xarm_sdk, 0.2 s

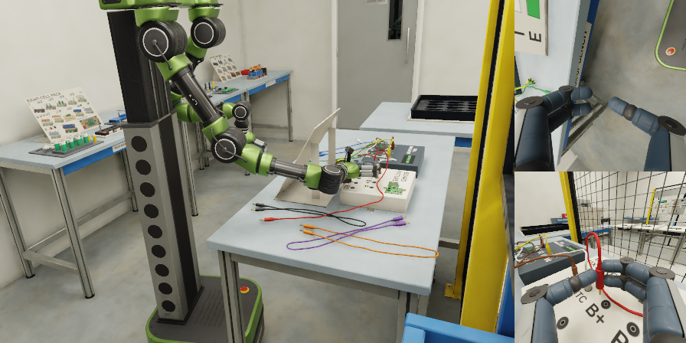R 732 -42 975, 85 52 -6, 52 -85 6, 5, tips 0 -12 127, 12 10 129, -12 10 131. L 258 220 898, 54 0 -84, -84 0 -54, 20, tips 0 19 130, 12 -18 131, -12 -18 130. Base. Camera 629 -1438 1505, -21 91 -36, 98 20 -7
right.set_servo_cartesian([732.1, -41.8, 975.0, 133.5, -85.2, 78.1])
right.set_gripper_position(33)
right.move_thumb(0.0, -12.0, 127.4)
right.move_index(11.5, 9.9, 129.3)
right.move_middle(-11.5, 10.1, 130.5)
left.set_servo_cartesian([257.6, 220.5, 898.2, -147.2, 0.0, -90.2])
left.set_gripper_position(137)
left.move_thumb(0.0, 19.2, 129.8)
left.move_index(11.5, -18.2, 130.9)
left.move_middle(-11.5, -18.1, 130.5)
base.move(0.0, 0.0, 0.0)

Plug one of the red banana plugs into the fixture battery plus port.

right.set_servo_cartesian([733.1, -41.6, 975.0, 134.1, -85.2, 77.4])
right.set_gripper_position(0)
right.move_thumb(0.0, -6.1, 124.4)
right.move_index(11.5, 5.0, 126.6)
right.move_middle(-11.5, 4.1, 127.5)
left.set_servo_cartesian([257.7, 220.3, 898.2, -147.2, -0.1, -90.0])
left.set_gripper_position(140)
left.move_thumb(0.0, 19.4, 130.3)
left.move_index(11.5, -19.0, 130.8)
